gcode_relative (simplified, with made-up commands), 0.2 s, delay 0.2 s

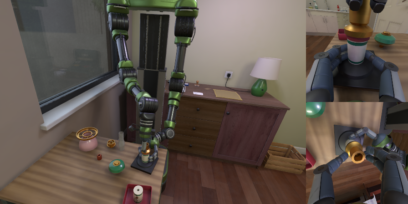R 553 84 886, -27 0 -96, -96 1 27, 42, tips 0 -30 145, 12 29 147, -12 29 146. L 548 83 800, 98 -18 -13, -18 -98 -2, 33, tips 0 24 144, 12 -26 146, -12 -26 146. Base. Camera 1175 179 1420, -91 -11 -41, -14 99 6

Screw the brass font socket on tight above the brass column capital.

T1 G91 G1 X0.0 Y-0.4 Z0.9 A-0.4 B-0.2 C1.3 S41.7
T2 G91 G1 X0.0 Y0.0 Z0.0 A0.0 B0.0 C0.0 S18.2
